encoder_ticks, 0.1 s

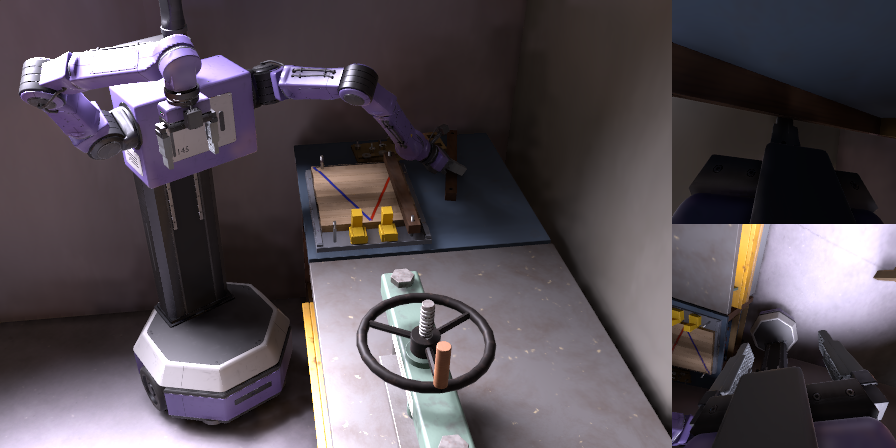R joints 152 31 55 83 3 -127 84, 470 -187 460, 0 0 -100, 0 -100 0, 94. L joints 106 21 -44 96 -3 35 -145, 372 744 38, 30 77 -56, -93 36 0, 0. Torso joints 645. Base. Camera 1719 -731 1197, -66 49 -57, 60 80 -1
3776,2405,2668,2988,2086,607,3007,94,3255,2288,1550,3141,2018,2443,396,0,645,0,0,2048

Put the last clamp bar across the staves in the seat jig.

3776,2403,2669,2985,2087,606,3007,94,3263,2290,1551,3146,2011,2437,398,1,644,0,0,2048
